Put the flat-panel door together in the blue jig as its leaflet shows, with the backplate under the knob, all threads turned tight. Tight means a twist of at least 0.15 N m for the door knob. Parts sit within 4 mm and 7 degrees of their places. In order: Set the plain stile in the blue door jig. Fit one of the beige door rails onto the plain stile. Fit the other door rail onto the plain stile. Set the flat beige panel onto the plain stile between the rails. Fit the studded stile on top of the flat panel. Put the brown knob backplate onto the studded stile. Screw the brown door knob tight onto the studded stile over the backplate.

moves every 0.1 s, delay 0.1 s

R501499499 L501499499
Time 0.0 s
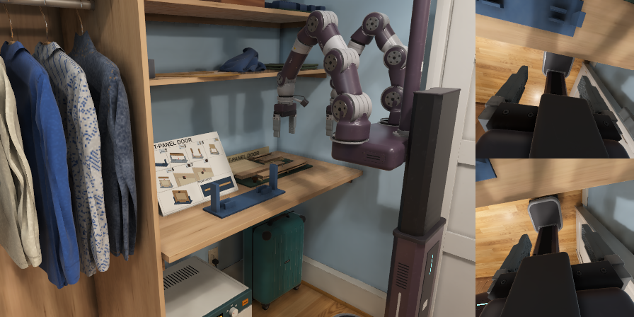C516 R610591668499600501570500572094e638474645 L548585636500600501570499571094e573477595

L499498497501495500500
L497496494502488499500
L495495492502484498500
L495495492502482498500
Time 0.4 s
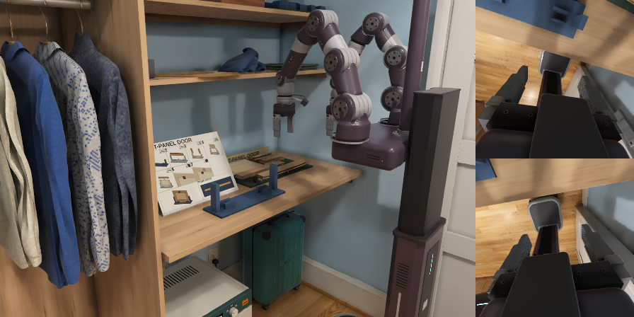C516 R610591668499600500570500572094e638474645 L547584634501600502562497579094e573477593

L495495493503482498500
L495494493503482498500
L496494493503482498500
L497495493503483498500
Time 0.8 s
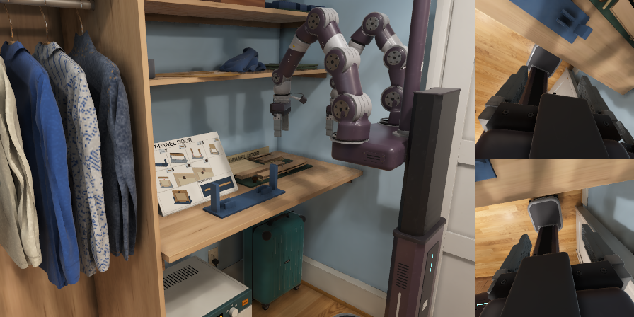C516 R610591668499600500570500571094e638474645 L544582632503600507539492592094e572475590

L496495493503483498500
L496494493503482498500
L496494492502482498500
L496495492502482499500
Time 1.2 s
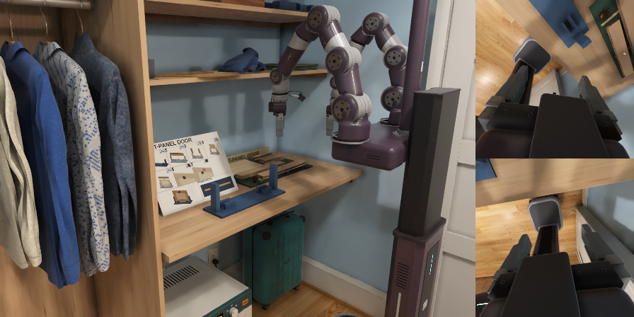C516 R610591668499600500570500571094e638474645 L542580629504599512513487598094e572474586

L496495493502482499500
L496495493502483498500
L495495493502483498500
L495496493502482498500
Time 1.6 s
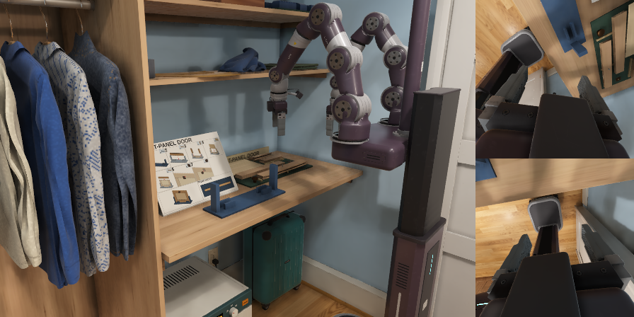C516 R610591668499600500570500571094e638474645 L540578626503599516487484598094e573473582

L496495494502482498500
L497495495502483498500
L498496496502487499500
hold
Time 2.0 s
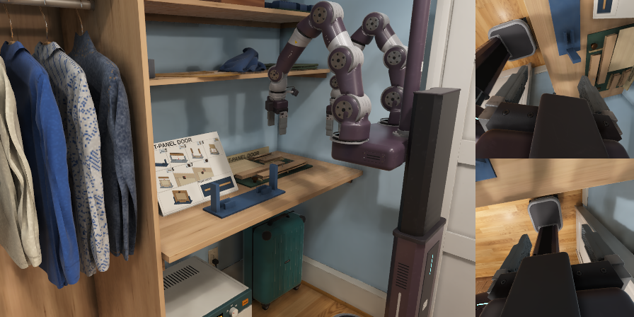C516 R610591668499600500570500571094e638474645 L538577624502598520462482591094e573472580

hold
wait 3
L501499499
L501498498
hold
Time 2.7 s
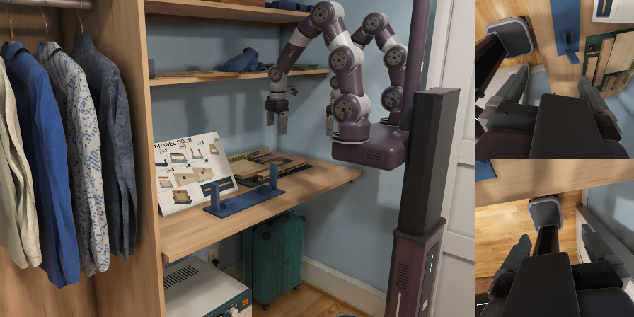C516 R610591668499600500570500571094e638474645 L538576624501598520459482590094e574471579

L501499499
hold
hold
B504498499
B515493498
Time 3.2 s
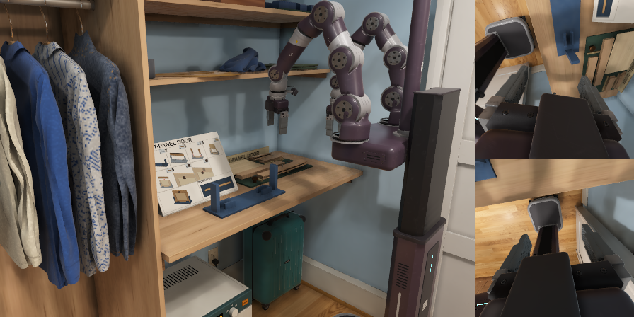C516 R610591668499600500570500571094e638474645 L538576624501598521460482590094e574471579

B529486496
B541480494
B548477493
B550476493
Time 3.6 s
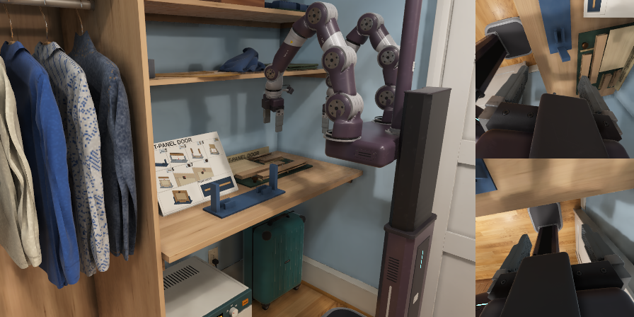C516 R606591681499600501571500571094e635474657 L534576638501598521461481590094e570471591

B546477493
B536482494
B523489496
hold
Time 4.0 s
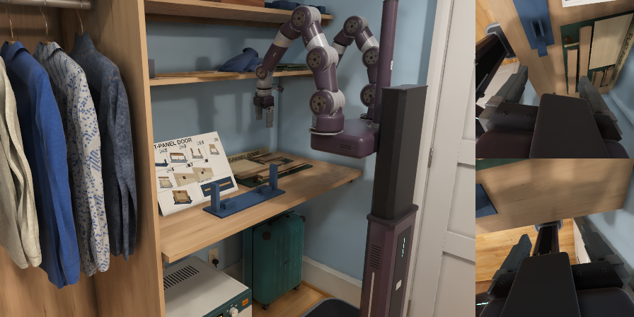C516 R601592703499600500572501569094e630474676 L527577661502598520462482591094e563471612

hold
hold
hold
hold
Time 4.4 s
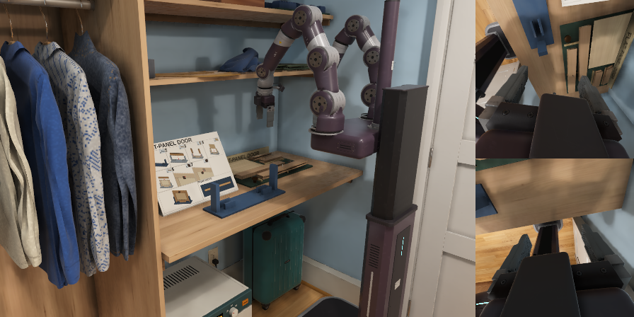C516 R601591701499600501572500569094e629474678 L528576659502598521463481591094e563471614

hold
hold
hold
hold
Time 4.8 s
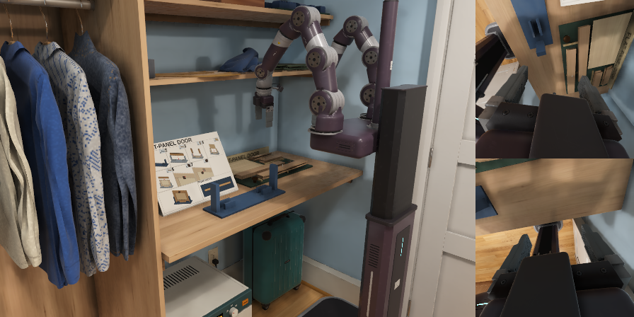C516 R601591703499600500572500569094e629474679 L527576661502598520463482591094e562471614

R491512498500492499465 L501499498
R481525500500484498500
R475530502500481497500
R473529502501481498500
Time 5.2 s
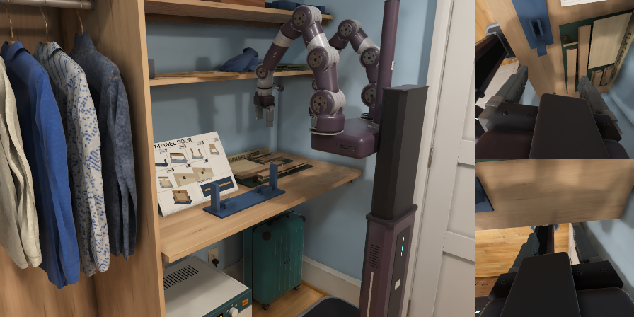C516 R596598702502600500562499579059e622478682 L528576660502598521463482591094e562471614

R472528501501480499500
R471528499500480500500
R470527499500480500500
R469527500500480500500
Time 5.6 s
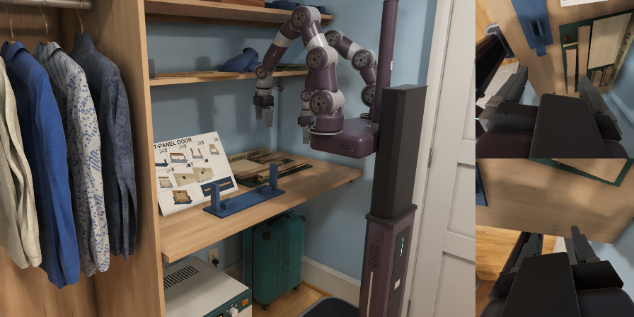C516 R583610703504600501537497593059e607488687 L527576661502598520463482591094e562471614

R468528500500480500500
R467529501500481500500
R465529502500481500500
R463529503499480499500
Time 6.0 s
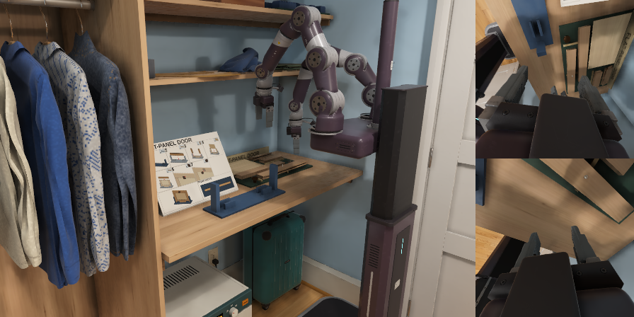C516 R569623703506600502509497600059e595501688 L527576661502598520463482591094e562471614

R463528506499480500500
R463527510500480501500
R465525517500480501500
R469521522500481502500
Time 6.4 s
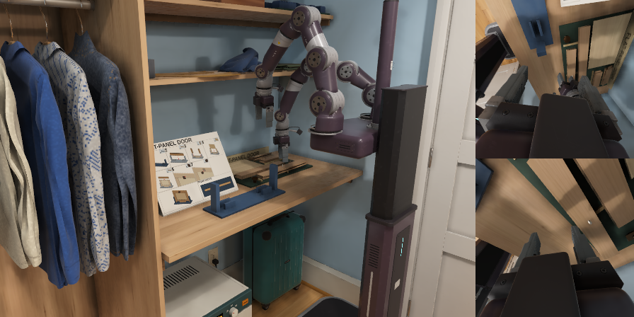C516 R554635707506600503480498598059e585516690 L527576660502598520463482591094e562471614

R474514527499481502500
R480507532499480502500
R486500535499480503500
R492494538499481503500
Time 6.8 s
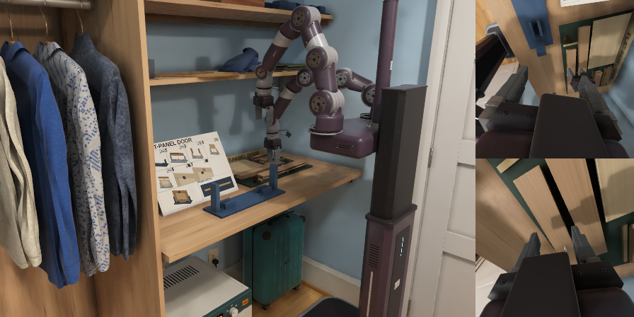C516 R544640719504600503454500589059e581529695 L527576661502598521463482591094e562471614

R496488539498481503500
R500485536498482503500
R501490523499489502500
R501496509500496501500
